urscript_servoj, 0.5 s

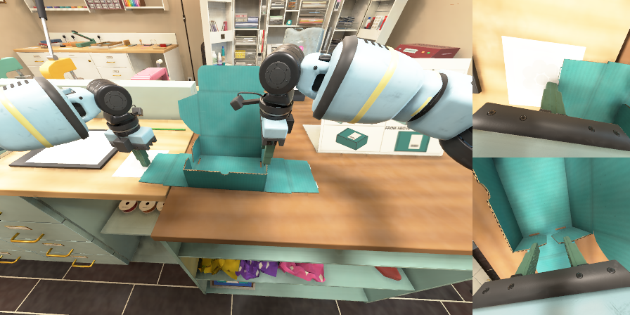R joints 135 22 -90 87 97 -93 -21, 557 -83 942, 8 0 -100, 100 -6 8, 49. L joints 131 45 -97 85 96 -89 31, 589 291 873, 0 -1 -100, -15 -99 1, 0. Torso joints 314. Base. Head 0 42. Camera 225 0 1221, 74 0 -67, 0 -100 0
servoj([2.3628, 0.3870, -1.5695, 1.5268, 1.6991, -1.6277, -0.3660]) # right
rq_move(142) # right
servoj([2.2884, 0.7808, -1.6848, 1.4782, 1.6773, -1.5611, 0.5433]) # left
rq_move(255) # left
set_torso([0.314])
set_base([0.000, 0.000, 0.0000])
set_head([0.0000, 0.7339])

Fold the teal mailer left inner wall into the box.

servoj([2.3458, 0.3837, -1.5798, 1.5168, 1.7000, -1.6234, -0.3742]) # right
rq_move(139) # right
servoj([2.3120, 0.8725, -1.6955, 1.6566, 1.5821, -1.4147, 0.6428]) # left
rq_move(254) # left
set_torso([0.312])
set_base([0.000, 0.000, 0.0001])
set_head([0.0021, 0.7336])
